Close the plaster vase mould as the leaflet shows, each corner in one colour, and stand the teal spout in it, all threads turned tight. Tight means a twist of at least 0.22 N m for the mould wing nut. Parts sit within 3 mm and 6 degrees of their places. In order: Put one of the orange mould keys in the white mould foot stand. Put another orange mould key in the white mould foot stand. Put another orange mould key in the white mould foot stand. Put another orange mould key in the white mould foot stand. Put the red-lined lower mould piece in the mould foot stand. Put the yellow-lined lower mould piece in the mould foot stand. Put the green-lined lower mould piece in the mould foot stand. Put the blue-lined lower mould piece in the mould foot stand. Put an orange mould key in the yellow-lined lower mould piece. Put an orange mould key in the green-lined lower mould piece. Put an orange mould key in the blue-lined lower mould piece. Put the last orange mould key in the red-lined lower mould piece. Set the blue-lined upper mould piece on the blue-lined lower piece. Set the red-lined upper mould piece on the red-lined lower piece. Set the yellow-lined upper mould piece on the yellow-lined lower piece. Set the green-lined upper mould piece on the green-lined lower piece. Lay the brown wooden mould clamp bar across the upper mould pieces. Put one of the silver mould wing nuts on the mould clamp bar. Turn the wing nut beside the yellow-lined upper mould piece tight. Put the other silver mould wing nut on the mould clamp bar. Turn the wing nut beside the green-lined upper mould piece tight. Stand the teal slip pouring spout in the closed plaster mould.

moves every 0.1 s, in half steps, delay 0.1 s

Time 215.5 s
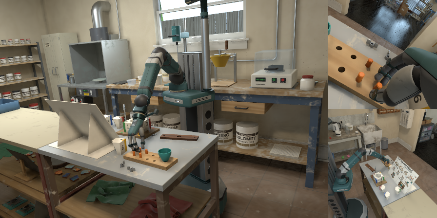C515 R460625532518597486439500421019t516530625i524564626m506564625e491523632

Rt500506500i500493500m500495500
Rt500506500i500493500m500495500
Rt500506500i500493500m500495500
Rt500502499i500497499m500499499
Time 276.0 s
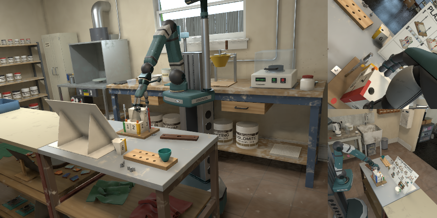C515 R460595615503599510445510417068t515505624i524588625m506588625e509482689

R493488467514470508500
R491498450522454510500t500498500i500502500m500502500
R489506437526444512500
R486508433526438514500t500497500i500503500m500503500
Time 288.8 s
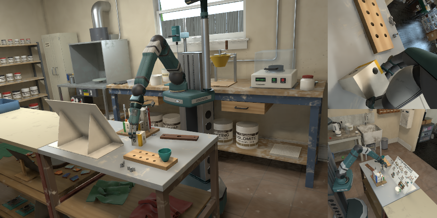C515 R450620568484597516482513402045t515516624i524577625m506576625e490506647

Rt500499500i500501500m500495500
Rm500495500
Rt500504500i500498500m500499500
Rt501516497i499493499m500495498
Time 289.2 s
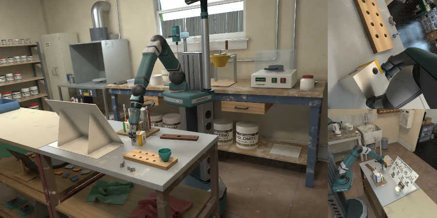C515 R450620568484597516482513402043t515516625i524577625m506571626e490506647

Rt502526494i499488498m500491496
Rt502526493i499487497m500489495
Rt501524494i499485497m500487496
hold
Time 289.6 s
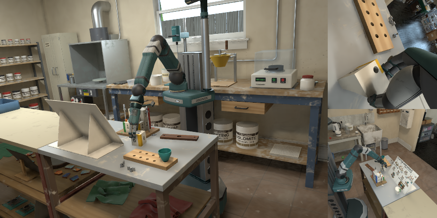C515 R450620568484597515482512402036t516522624i524575625m506571625e490506647

hold
hold
R501476503500500500500t501522495i499487498
R501452507t501524494i499486498
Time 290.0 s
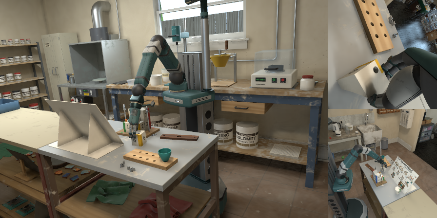C515 R450620568484597515482512402036t516522624i524575625m507570625e490506647

R496434523499502502500t502524494i498486497
R494428545499504502500
R494428561499506502500
R493430571499508502500
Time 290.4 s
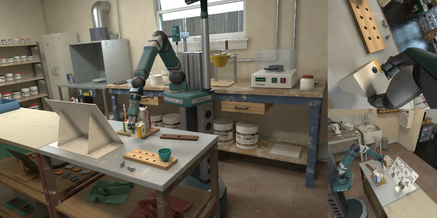C515 R449608573483597515480511403036t515522624i524575626m507570625e493498656

R491430575499508502500
R491430575499508502500
R489430574499508502500
R489434574499508502500
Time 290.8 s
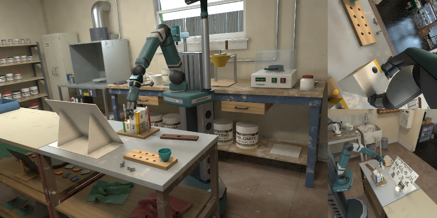C515 R448593589482597514475509404036t515522624i524574626m507570625e499488672

R491448563500508500500
R492464553500508500500
R493486533
R495502518
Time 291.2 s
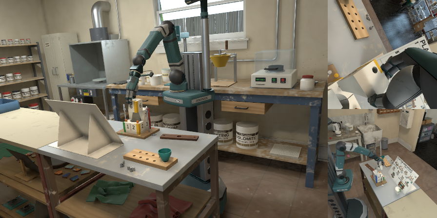C515 R446581602482597514469508405036t515522624i524574626m507570625e506483685

R496504507
hold
R499498502500500500500
hold
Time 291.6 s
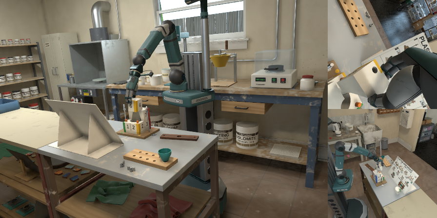C515 R446582605482597515468508406036t515522624i524574626m507570625e507483686

R500500500
R503504499498502499500
R504508497496506498500
R504518497
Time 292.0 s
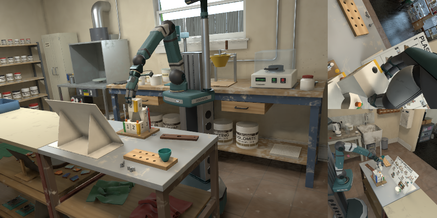C515 R446582605482597514467508406036t515522624i524574626m507570625e507483686

R501526498
R500532500500500500500
R502532501
R502532501
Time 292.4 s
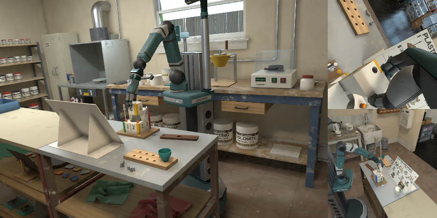C515 R446588604483598514466507406035t515522624i524574626m507570625e505484684

R501530498
R502524501
R504516505
R504512505
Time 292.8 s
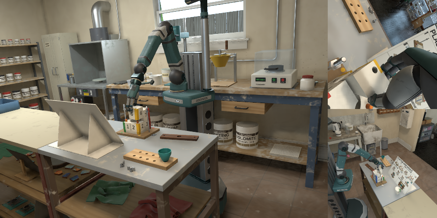C515 R446594604483598513466507406035t515522624i524574626m507570625e503485681

R502512501t503523494i499486497m499487495
R500514500
R497516501
R496516503
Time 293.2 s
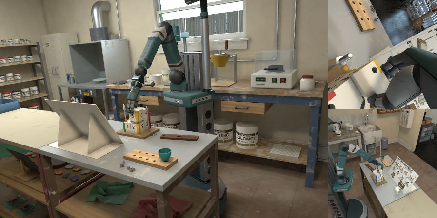C515 R446598605483598514466507406035t516522624i524574626m506570625e502485679

R496514503500502500500
R499508502
hold
hold
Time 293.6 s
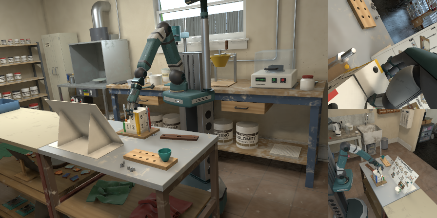C515 R446600605483598513465507407035t516522624i524574626m506570625e500486678

hold
R500502500t500512498i500493499m500494498
Rt499500500i500500501m500500501
Rt500498500i500502500m500502500
Rt500496500i500504500m500504500
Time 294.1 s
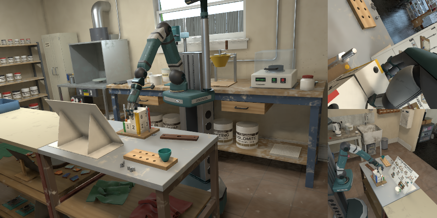C515 R446601605483598513465507407036t516521624i524575626m506570625e500486678

Rt500495500i500505499m500508499
Rt500495500m500507500
Rt499498500i500501500
Ri500499500
